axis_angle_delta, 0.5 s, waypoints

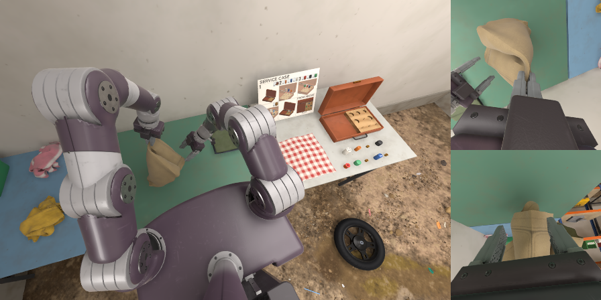R 470 1 189, -1 71 -70, -100 -3 -1, 72. L 465 109 391, 4 30 -95, 54 79 28, 7. Base. Camera 3 -26 1024, 42 -18 -89, -40 -92 0

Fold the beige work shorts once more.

right position: 0.0 -0.1 0.0; rotation: -0.08 0.95 0.30 0.1
left position: 0.0 0.0 0.1; rotation: 0.79 0.43 0.44 0.1; gripper: 0.6
base: 0.0 0.0 0.0
